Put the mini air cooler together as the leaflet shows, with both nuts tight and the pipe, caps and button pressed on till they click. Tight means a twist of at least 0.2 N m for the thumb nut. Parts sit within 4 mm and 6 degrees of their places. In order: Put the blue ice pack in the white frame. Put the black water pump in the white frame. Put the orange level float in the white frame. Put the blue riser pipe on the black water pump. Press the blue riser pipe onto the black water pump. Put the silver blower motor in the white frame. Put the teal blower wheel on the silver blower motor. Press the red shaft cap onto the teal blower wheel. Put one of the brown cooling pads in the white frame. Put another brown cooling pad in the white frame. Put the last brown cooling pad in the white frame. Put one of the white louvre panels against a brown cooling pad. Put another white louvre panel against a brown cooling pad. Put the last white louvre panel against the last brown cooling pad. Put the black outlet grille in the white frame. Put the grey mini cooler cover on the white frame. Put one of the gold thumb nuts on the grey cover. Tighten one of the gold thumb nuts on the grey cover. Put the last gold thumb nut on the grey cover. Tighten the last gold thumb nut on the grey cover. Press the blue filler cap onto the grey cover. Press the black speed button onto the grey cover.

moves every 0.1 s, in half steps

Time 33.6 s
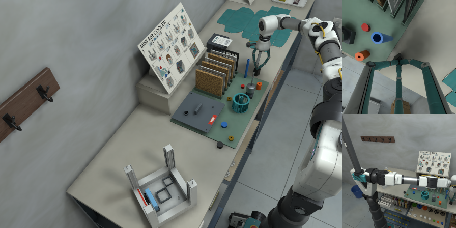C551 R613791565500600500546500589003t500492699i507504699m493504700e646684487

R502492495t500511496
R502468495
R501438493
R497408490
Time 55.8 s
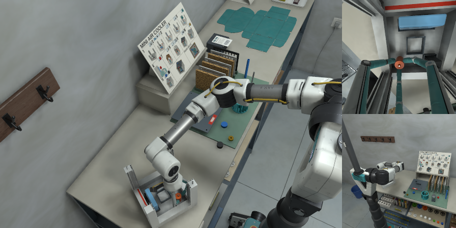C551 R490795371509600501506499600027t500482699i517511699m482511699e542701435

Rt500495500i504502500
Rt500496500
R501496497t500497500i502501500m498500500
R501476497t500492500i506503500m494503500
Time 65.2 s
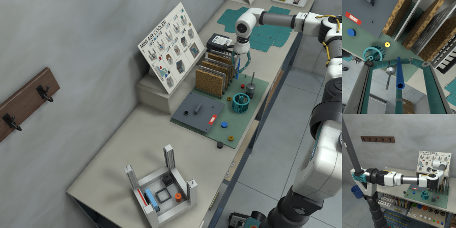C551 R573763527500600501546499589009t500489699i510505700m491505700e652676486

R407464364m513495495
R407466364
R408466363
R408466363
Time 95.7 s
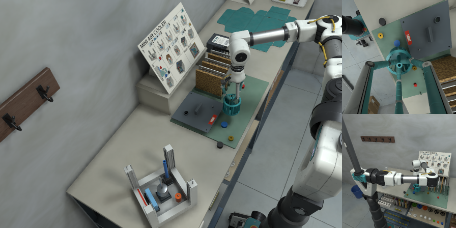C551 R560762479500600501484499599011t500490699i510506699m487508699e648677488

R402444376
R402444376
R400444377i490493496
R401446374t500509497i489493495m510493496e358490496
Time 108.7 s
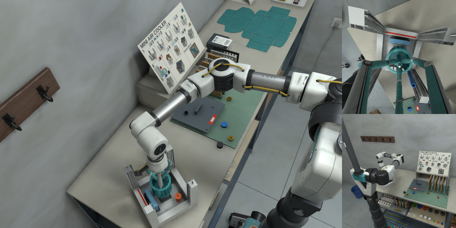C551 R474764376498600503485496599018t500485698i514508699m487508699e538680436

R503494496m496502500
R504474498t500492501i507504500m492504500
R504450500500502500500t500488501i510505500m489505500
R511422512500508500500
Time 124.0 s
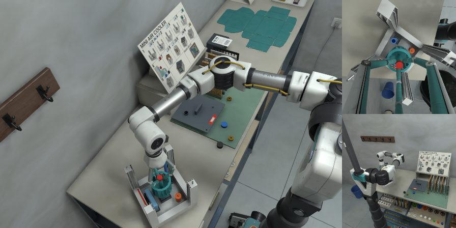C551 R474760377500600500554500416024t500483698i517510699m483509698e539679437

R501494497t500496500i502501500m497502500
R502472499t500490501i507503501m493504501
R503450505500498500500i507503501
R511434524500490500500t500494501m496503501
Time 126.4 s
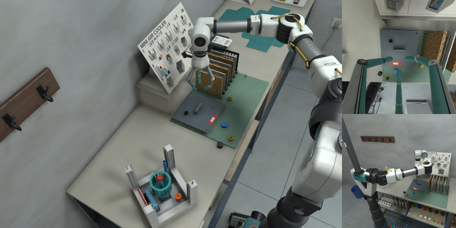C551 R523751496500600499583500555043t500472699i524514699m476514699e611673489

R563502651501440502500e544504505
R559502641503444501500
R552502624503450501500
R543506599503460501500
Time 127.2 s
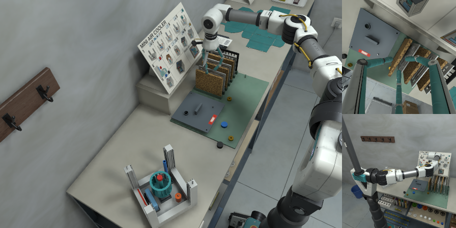C551 R537757529500600499552500586043t500472699i524514699m476514699e617676490

R503514501
hold
R502498495
hold
hold
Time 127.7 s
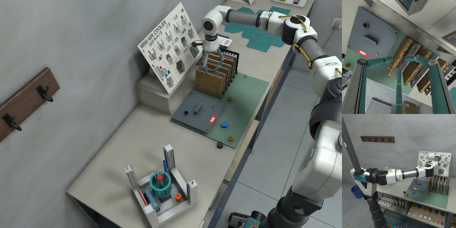C551 R537758530500600500551500586043t500472699i524514699m476514699e617676490

R503508496t500505500i496498500m504498500
R503520496
R503532496t500505500i496498500m504498500
R500534496t500501500
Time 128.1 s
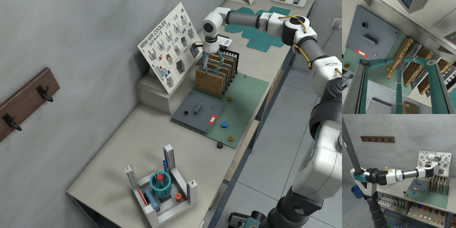C551 R537762530501600500551500586034t500477699i520512699m479512699e617678490

R500530496t500506498i492495498m507496498
R500522496t500501500i498499500m501499500
R503512496t500506499i493496498m506496498
Rt500497501i503502501m498501501
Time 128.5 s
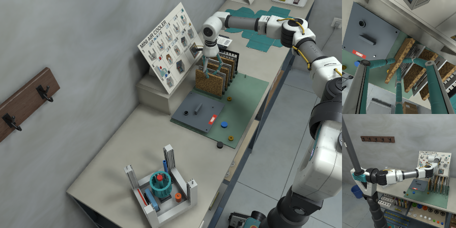C551 R537767529501600500551500586024t500481699i515509699m484509698e616679490

Rt500497501
hold
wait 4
R500494496
hold
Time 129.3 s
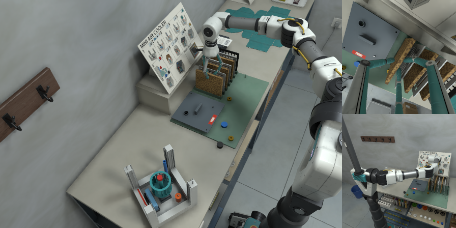C551 R537767529500600500551500586029t500478700i518511699m482510699e617679490

hold
hold
Rt500504500i495497500m504498500
hold
Rt500504500m504498500
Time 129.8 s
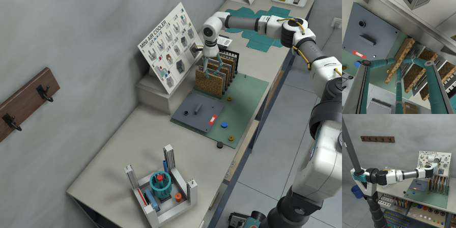C551 R537766529500600500551500586022t500482700i514509699m485509699e616679490

Rt500505500
Rt500505500
Rt500505500
Rt500506499
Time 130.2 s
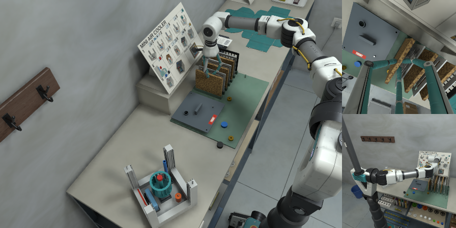C551 R537766529500600500551500586017t500487700i513509700m486509699e616679490

Rt500506499i500498500m501498500
Rt500507499i500497500m501496501
Rt500507498i500495500m501495500
Rt500508498i500493500m501493500
Rt500507497i500492499m501492499
hold
R501494497
R501476497
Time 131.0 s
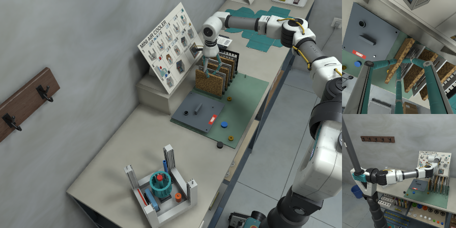C551 R537766529500600500551500586017t500487700i514507700m487507700e616679490

R501452497
R503424496
R503402494
R502382495
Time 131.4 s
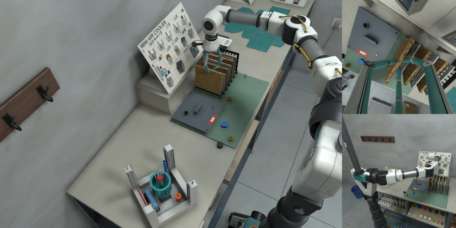C551 R537756529500600500551500586017t500486700i514507700m487507700e618676490

R499368494
R493366483500504500500
R485372469500512500500e485454497
R475392446500522500500e482456496
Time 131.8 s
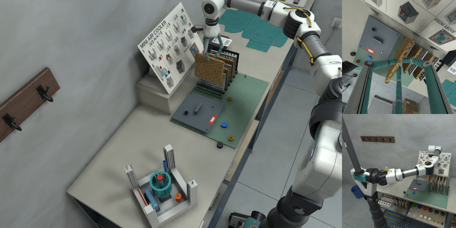C551 R536734528500600500553500585017t500486700i514507700m487507700e618668490

R463412425500532500500e479464495
R451440404500542500500
R443462388498548501500
R432474373499554503500
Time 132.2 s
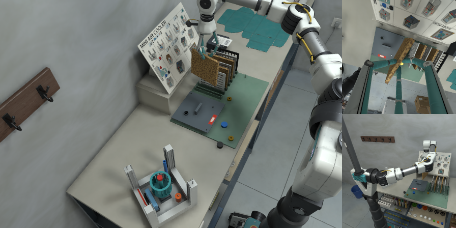C551 R528722513499600500571500571017t500487700i514507700m487507700e614663489

R429478363499560503500
R426480358499562503500
R427480355496564502500
R425482356496564502500
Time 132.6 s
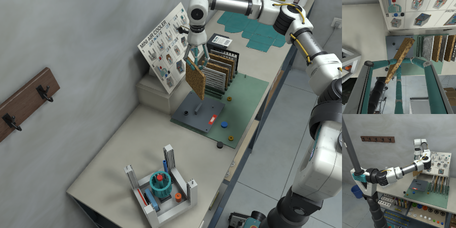C551 R515719490498600501591502541017t500487700i514507700m487507700e605662488

R425480356496564502500e428484478
R425480356497564504500
R427480355497564504500
R427480355496564505500
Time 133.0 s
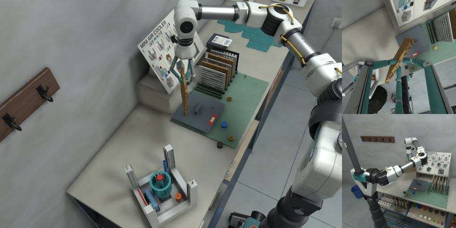C551 R502716466497600500600503505017t500487700i514507700m487507700e590658483

R425480356495564503500
R425480356495564503500
R425480356496564502500
R427482355496564502500
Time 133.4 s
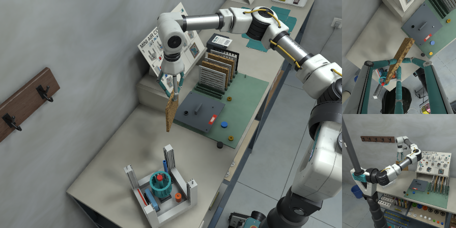C551 R489713442495600499594504467017t500487700i514507700m487507700e574656474

R427480355495564503500
R427482355496562505500e413480420
R427480360496562505500e415476412
R430482365496560502500
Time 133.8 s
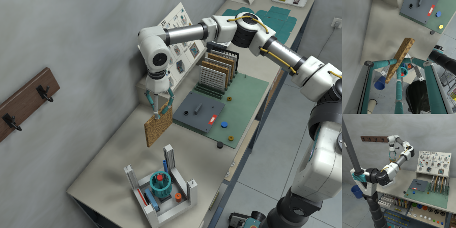C551 R476710418493600499576505435017t500487700i514507700m487507700e557652460

R436484375495556503500
R448486398496544502500
R462492423497534504500
R477504451499522503500
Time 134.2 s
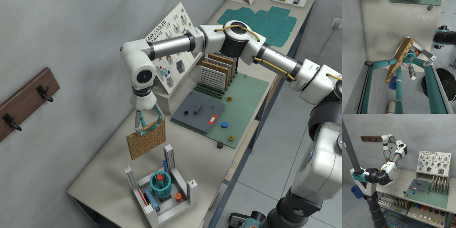C551 R466708400493600499556503417017t500487700i514507700m487507700e546649445

R488520470499514503500
R495528487
R499528494
R501520497
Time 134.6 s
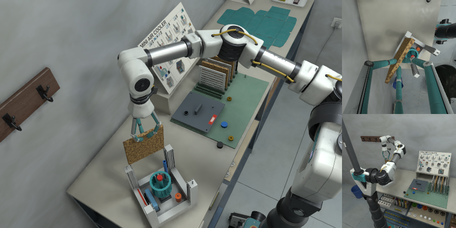C551 R464712396492600500548504413017t500487700i514507700m487507700e545651443

R503510496
hold
hold
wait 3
R502500495
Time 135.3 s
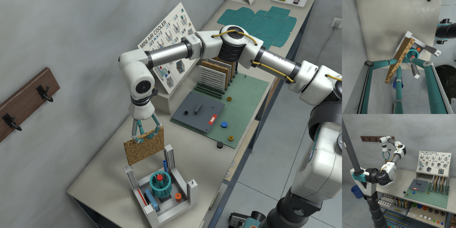C551 R464714396492600499549504413017t500487700i514507700m487507700e545652443

hold
hold
hold
R501498497499500498500
R501498497497500499500
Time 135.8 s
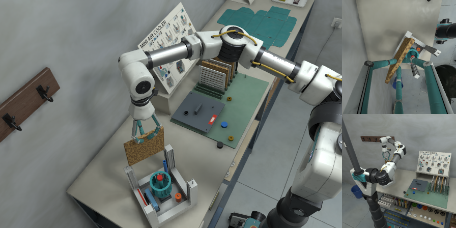C551 R464714395492600499549503413017t500487700i514507700m487507700e544652443

R502500499
R502500499496500500500
R502500499495500498500
hold
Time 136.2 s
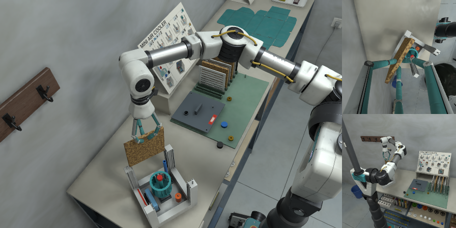C551 R464715396493600496549500413017t500487700i514507700m487507700e545653444

R499500498497500499500
R501500497497500499500
hold
hold
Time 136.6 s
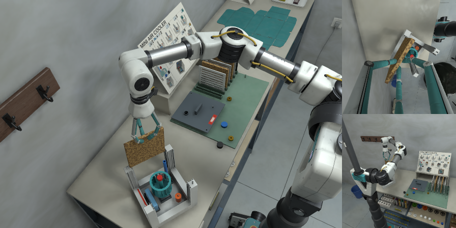C551 R464715396493600495549499413017t500487700i514507700m487507700e545654445

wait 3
R501500497
R499506498
R499510498
R501514497
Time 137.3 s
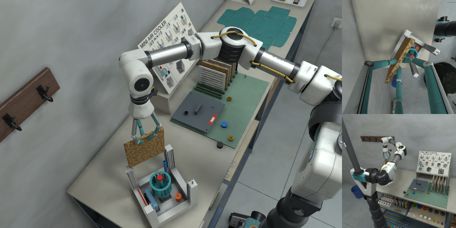C551 R464716396493600495549499413017t500487700i514507700m487507700e545654445

R504510498
R509506500
R514502504
R516500505
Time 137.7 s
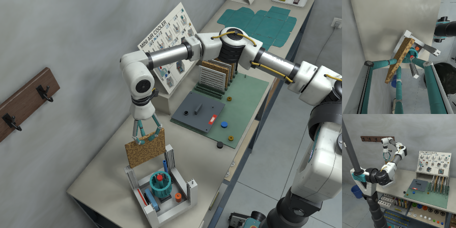C551 R464718396493600495549499413017t500487700i514507700m487507700e545655446

R514498504
hold
R504498498
hold
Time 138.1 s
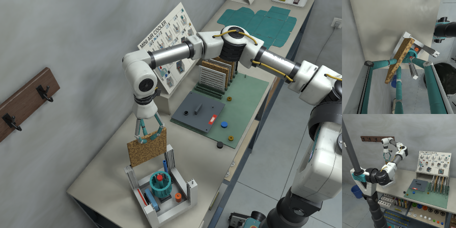C551 R466718397493600495549499413017t500487700i514507700m487507700e546655448

hold
hold
R496504493503500496500
R491508489504500491500
R487512484508500489500
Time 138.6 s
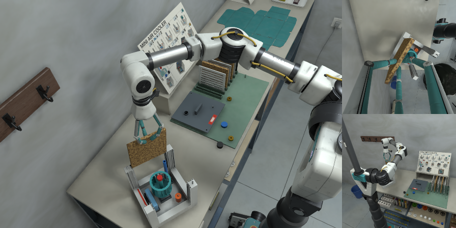C551 R466718397495600495549498413017t500487700i514507700m487507700e545655446

R487512484506500490500
R489508488
R494502494503500496500
hold
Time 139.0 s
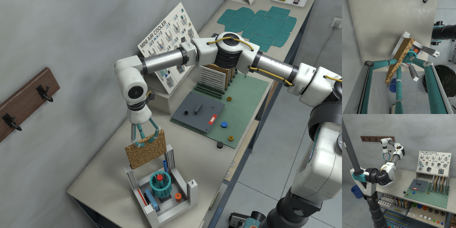C551 R464720395500600498549498413017t500487700i514507700m487507700e542656440

hold
R503498496
hold
hold
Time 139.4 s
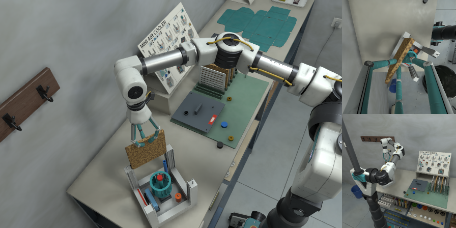C551 R464720395500600498549498413017t500487700i514507700m487507700e541656440

R500520496
R498542496501500497500
R495568496
R495582496501500497500
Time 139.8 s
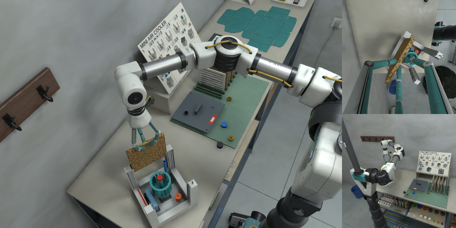C551 R463728395501600499549498413017t500487700i514507700m487507700e541659439

R497598495
R500608496
R501614497
R501610497
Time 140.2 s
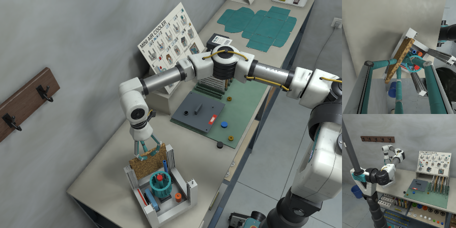C551 R463747395502600498549498413017t500487700i514507700m487507700e540668439

R503590496500500500500
R503566496
R502534495
R501514497
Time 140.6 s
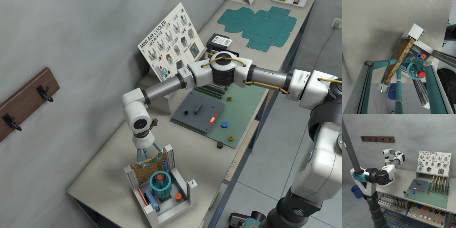C551 R463758395502600498549498413017t500486700i514507700m487507700e539675439

R501502497
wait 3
R501498497t500502499i500501499m500501499
R501496497t500501500i500501500m500500499
Rt500499500m499500500
Rt500499500i502499500
Rt500498500i502500500m498500501
Rt500498500i503501500m497501500
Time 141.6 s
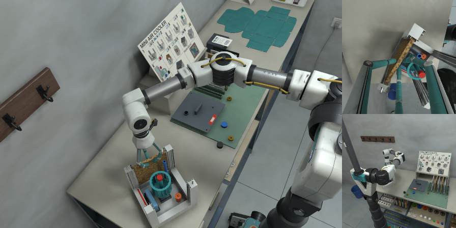C551 R463758395502600498549498413020t500484700i515508700m486508700e539676439

Rt500494500i505502500m495502500
Ri503502500m497502500
Rt500498499i501501499m499501499
R501494497t500500499i499500500
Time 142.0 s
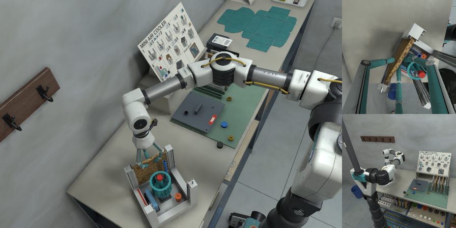C551 R463758395502600498549498413030t500479700i519510700m482510700e539676439

R502476499500498500500t500495500i504503500m495503500
R505454504t500492500i506504500m493504500
R515438519500492500500t500494500
R525436537500484500500
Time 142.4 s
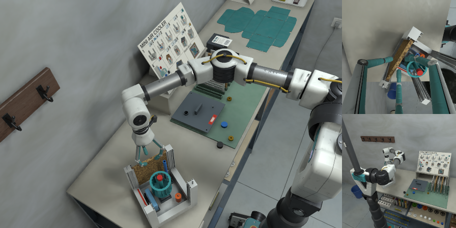C551 R463752396502600498550498413043t500472700i524514699m476514700e540672441

R537450559500474500500
R546472580500468500500
R558490601500460500500
R566500616500452500500
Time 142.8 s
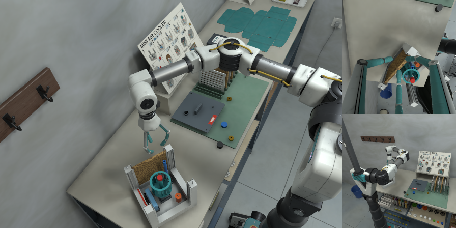C551 R470746409502600499564498424044t500472700i524514699m475514700e548669453

R576502629500446500500
R580504636500444500500
R581504638500444500500
R579506639500444500500
